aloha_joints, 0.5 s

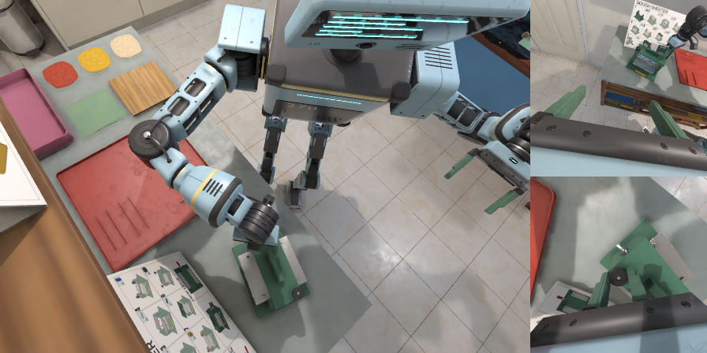R joints 109 34 -87 99 -95 91 -113, 508 -147 145, -1 0 -100, 4 100 -1, 30. L joints 22 60 50 134 -76 90 -5, 367 368 352, 58 -52 -62, -67 -75 1, 110. Torso joints 413. Base. Camera 664 -170 947, -41 4 -91, -10 99 9
[0.378, 1.054, 0.866, 2.338, -1.324, 1.577, -0.095, 1.00, 1.909, 0.589, -1.510, 1.729, -1.663, 1.589, -1.969, 0.28, 0.413, 0.000, 0.000, 0.000]

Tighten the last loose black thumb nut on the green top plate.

[0.378, 1.054, 0.866, 2.338, -1.324, 1.578, -0.095, 1.00, 1.891, 0.590, -1.486, 1.729, -1.673, 1.601, -1.261, 0.00, 0.413, 0.000, 0.000, 0.000]
